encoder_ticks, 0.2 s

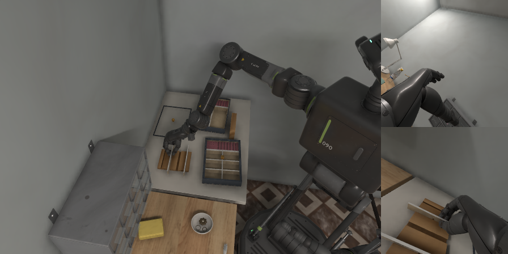R joints 87 91 -131 103 12 -34 120, 360 -557 29, 21 9 -97, 69 -72 8, 0, tips 15 40 125, 24 55 126, 6 55 126, -10 41 65, -21 39 59. L joints 30 18 -10 121 38 -33 76, 511 95 479, 37 -92 15, -84 -40 -36, 96, tips 15 12 123, 21 -106 124, 4 -106 125, -13 -107 122, -28 -104 102. Torso joints 349. Camera 807 170 1075, -42 -55 -72, -79 61 0
3037,3085,563,3217,2182,1660,3408,0,15,40,125,24,55,126,6,55,126,-10,41,65,-21,39,59,2384,2248,1939,3425,2486,1667,2910,96,15,12,123,21,-106,124,4,-106,125,-13,-107,122,-28,-104,102,349

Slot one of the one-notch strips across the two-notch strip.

3038,3086,564,3218,2185,1660,3404,0,16,54,119,23,49,123,6,49,122,-10,41,63,-21,39,56,2384,2248,1939,3425,2486,1667,2910,96,15,12,123,21,-106,124,4,-106,125,-13,-107,122,-28,-104,102,349
